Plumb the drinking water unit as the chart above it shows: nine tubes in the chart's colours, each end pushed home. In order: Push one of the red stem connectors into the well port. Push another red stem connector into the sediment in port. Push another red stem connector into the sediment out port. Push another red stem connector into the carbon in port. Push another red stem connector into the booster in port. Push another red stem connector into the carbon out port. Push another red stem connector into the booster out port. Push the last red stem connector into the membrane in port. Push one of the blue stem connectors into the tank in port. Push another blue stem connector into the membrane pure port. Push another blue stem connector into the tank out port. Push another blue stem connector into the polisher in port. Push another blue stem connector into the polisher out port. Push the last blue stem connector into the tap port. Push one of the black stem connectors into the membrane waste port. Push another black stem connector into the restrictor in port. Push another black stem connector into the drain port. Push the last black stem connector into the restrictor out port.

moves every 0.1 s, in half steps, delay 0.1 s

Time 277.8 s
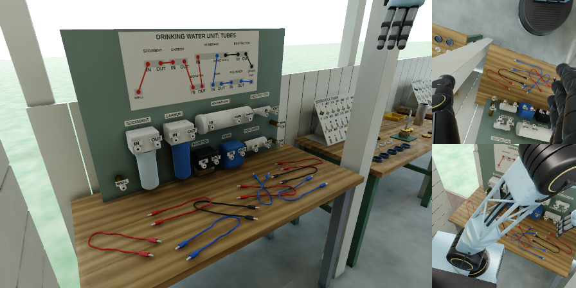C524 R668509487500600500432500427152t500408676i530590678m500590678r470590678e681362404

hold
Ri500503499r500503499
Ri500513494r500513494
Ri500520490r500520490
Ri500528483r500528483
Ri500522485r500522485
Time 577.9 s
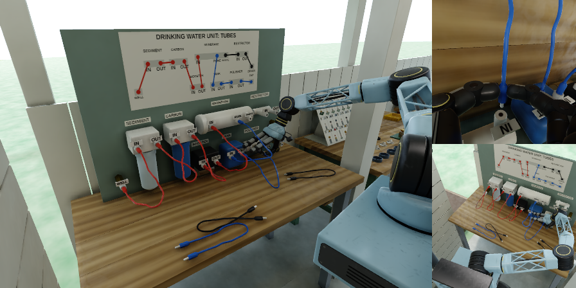C524 R564641535456589488425456450008t500482657i530628654m500513659r470624658e677546470

R494498513500502500500
R488496523500504500500
R485498524
R489502514
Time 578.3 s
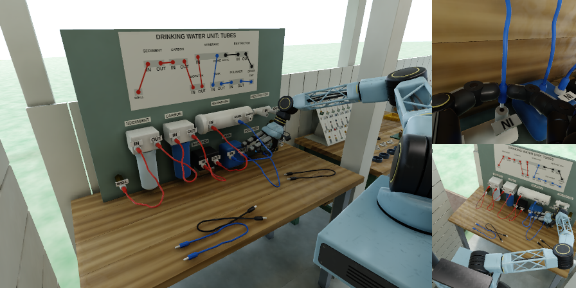C524 R562641538456589489424456452008t500482657i530628654m500513659r470624658e674546472

R492504509
R493504508
R493502508
R491502506
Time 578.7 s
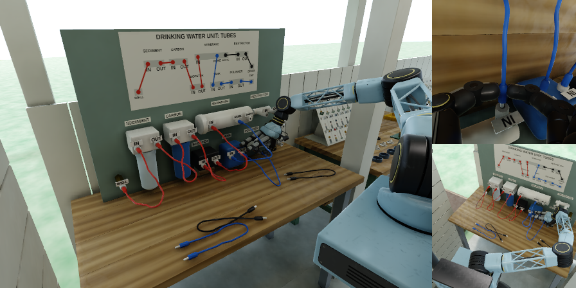C524 R561642540456589488424456452008t500482657i530628654m500513659r470624658e673547473

R494504506
hold
hold
hold
R494502506
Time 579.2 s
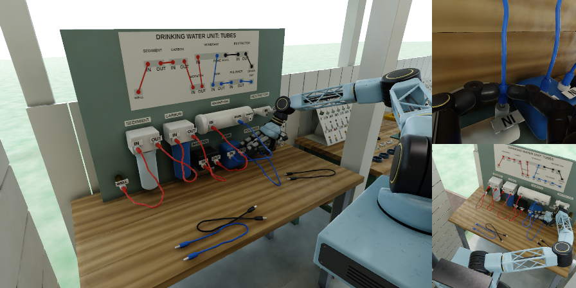C524 R560642541456589489424456452008t500482657i530628654m500513659r470624658e672547473

R492502509
R490502513
R490500517
R487502518
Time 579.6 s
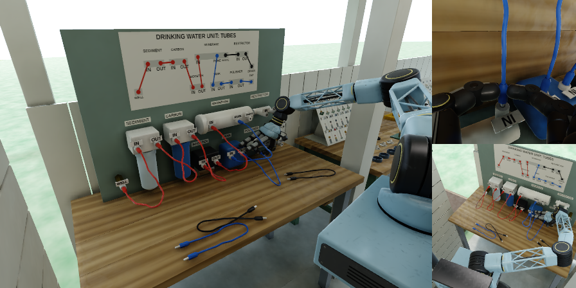C524 R560642541456589489424456452008t500483657i530628654m500513659r470624658e671547474

R486502519
R484504523
R484502526e478512513
R486504524e481516512
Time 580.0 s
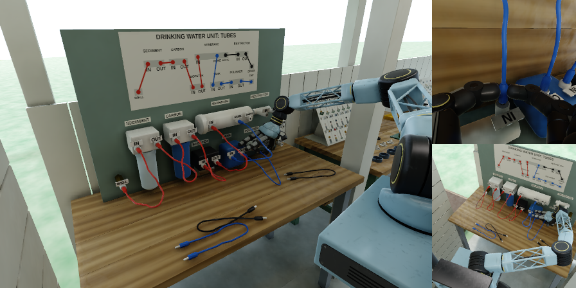C524 R559642542456589489424456452007t500483656i530628654m500514659r470624658e670548474

hold
R489504514i500500499r500503497
hold
Ri500501499
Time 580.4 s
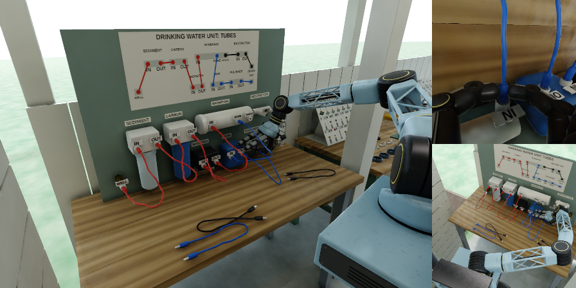C524 R559641543456589489424456452007t500483656i530626655m500514659r470624657e669549475

R491506511i500504496r500503497
R496506502
R499506497i500503497
hold
